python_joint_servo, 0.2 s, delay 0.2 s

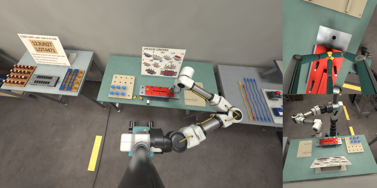R joints 94 71 -76 131 99 -100 -100, 457 -302 124, 0 0 -100, -94 33 0, 13, tips 0 -13 200, 11 6 200, -11 6 200. Torso joints 296. Base. Camera 101 -8 955, 36 1 -93, 1 -100 -1
arm.servo_j([1.645, 1.236, -1.333, 2.290, 1.721, -1.748, -1.738])
arm.gripper.move(0.013)
arm.move_thumb(0.000, -0.013, 0.200)
arm.move_index(0.011, 0.006, 0.200)
arm.move_middle(-0.011, 0.006, 0.200)
torso.move(0.296)
base.move(0.000, 0.000, 0.000)

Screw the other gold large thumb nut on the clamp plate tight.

arm.servo_j([1.614, 1.235, -1.299, 2.293, 1.713, -1.757, -2.806])
arm.move_thumb(0.000, -0.013, 0.199)
